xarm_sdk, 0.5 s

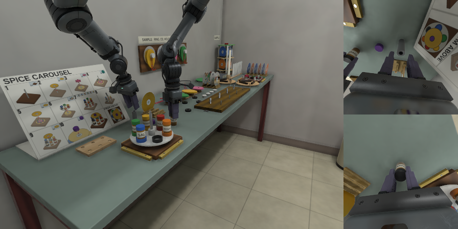R 265 -203 831, 0 0 -100, -87 50 0, 28. L 446 -120 870, 0 -27 -96, 100 0 0, 36. Base. Camera -257 527 1164, 55 -76 -35, -81 -58 -3
right.set_servo_cartesian([265.1, -202.9, 830.8, 179.9, -0.1, -119.7])
right.set_gripper_position(255)
left.set_servo_cartesian([445.9, -120.4, 870.4, -180.0, 15.4, 90.1])
left.set_gripper_position(327)
base.move(0.0, 0.0, 0.0)

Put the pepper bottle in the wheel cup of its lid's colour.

right.set_servo_cartesian([264.9, -201.0, 865.8, 179.9, -0.1, -119.7])
right.set_gripper_position(0)
base.move(-0.1, 0.1, 0.0)
